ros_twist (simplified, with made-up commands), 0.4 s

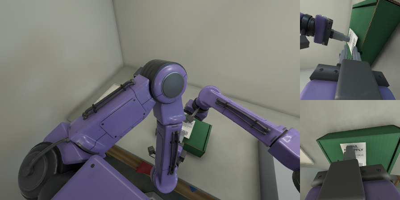R 526 96 91, -2 24 -97, 10 -97 -24, 0. L 421 81 102, 96 10 -26, -25 -3 -97, 16. Base. Head 34 49. Camera 114 44 662, 55 37 -75, 56 -83 0

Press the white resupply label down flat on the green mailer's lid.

right_twist: {linear: {x: -0.006, y: -0.001, z: 0.020}, angular: {x: 0.00, y: 0.00, z: 0.00}}
right_gripper: {position: 0.000}
left_twist: {linear: {x: -0.016, y: 0.020, z: 0.008}, angular: {x: -0.01, y: -0.06, z: -0.42}}
left_gripper: {position: 0.016}
cmd_vel: {linear: {x: 0.000, y: 0.000}, angular: {z: 0.000}}
head: {pan: 0.00, tilt: 0.00}
